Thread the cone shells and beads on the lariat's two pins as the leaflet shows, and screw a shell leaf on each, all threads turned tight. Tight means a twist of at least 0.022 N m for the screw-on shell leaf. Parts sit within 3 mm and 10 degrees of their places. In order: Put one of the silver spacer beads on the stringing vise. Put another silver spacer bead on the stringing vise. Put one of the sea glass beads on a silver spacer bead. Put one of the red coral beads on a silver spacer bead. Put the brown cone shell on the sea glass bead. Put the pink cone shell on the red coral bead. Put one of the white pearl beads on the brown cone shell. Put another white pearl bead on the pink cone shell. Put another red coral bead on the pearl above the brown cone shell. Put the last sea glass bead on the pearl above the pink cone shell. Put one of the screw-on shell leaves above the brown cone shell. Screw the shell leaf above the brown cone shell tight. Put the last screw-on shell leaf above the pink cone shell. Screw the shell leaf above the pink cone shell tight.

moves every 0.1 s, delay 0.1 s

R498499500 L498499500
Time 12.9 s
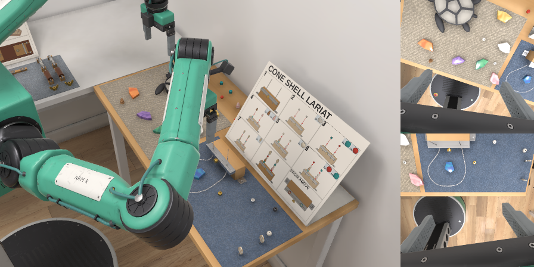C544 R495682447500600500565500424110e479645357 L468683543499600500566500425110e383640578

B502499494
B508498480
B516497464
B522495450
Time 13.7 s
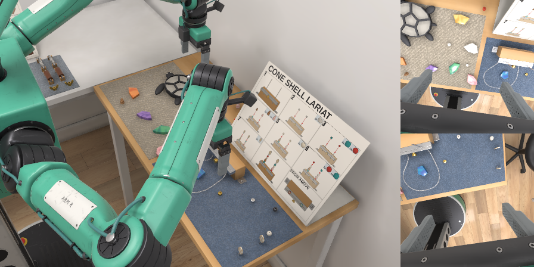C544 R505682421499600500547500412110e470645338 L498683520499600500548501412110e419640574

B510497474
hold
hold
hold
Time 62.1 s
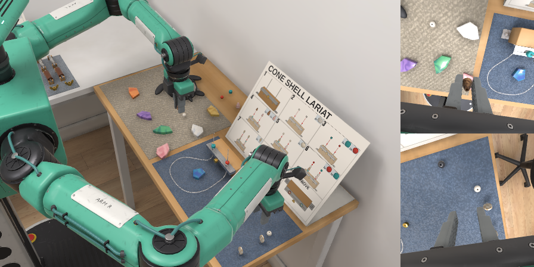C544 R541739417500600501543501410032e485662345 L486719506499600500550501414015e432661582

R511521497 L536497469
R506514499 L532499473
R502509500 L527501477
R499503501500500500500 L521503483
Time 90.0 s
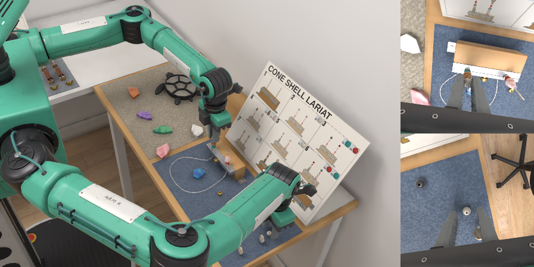C544 R547749415499600500542500409032e488665349 L511730487500600500551500414012e448670555

R499501500
R499503500
R499503501
R499503501
R499503500
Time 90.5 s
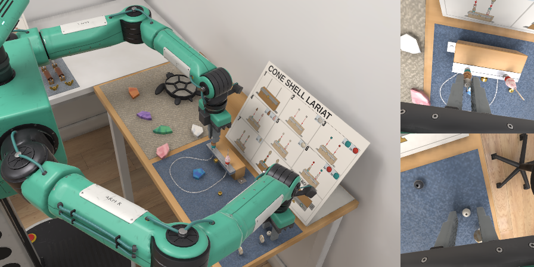C544 R547751415499600500542500409032e488666349 L511730486500600500551500414012e448670555

R499504500
R498504500
R498503500
R499503501
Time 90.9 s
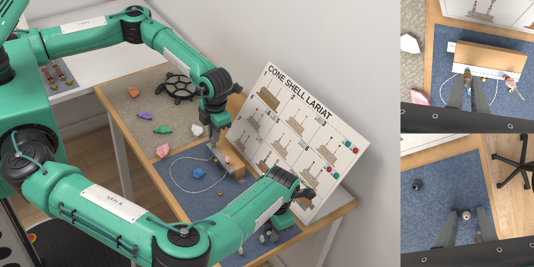C544 R547753415499600499542500409032e489667349 L511730487500600500551500414012e448670555

R499504501
R499499500
hold
hold
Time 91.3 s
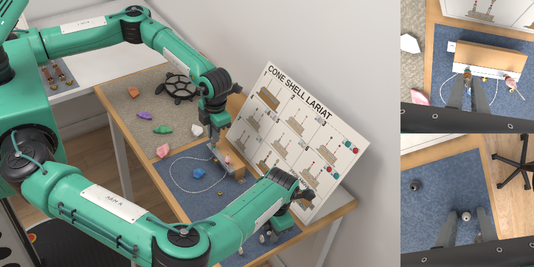C544 R547754415499600500542500409032e489667350 L510730486500600500551500414012e448670555

R499499501
hold
hold
R499499502
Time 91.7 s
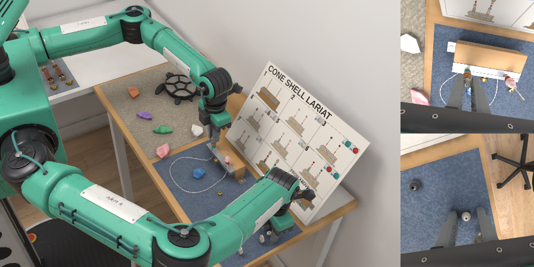C544 R547754415499600500542500409031e489667350 L511730486500600500551500414012e448670555

R498499502500500500469 L499499501500500500519
hold
hold
R499499500
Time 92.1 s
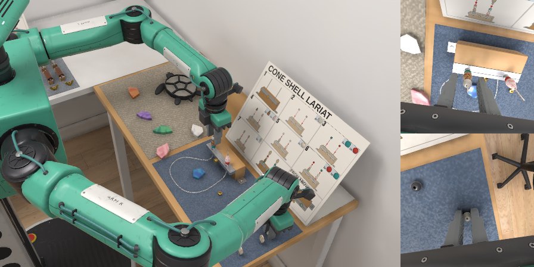C544 R547754415499600500542500409013e489667350 L511730487500600500551500414031e448670555

R499498500 L498498500
R499493500 L498493500
R498486502 L499486501
R496474505500499499500 L499477507
R494465509 L500473516
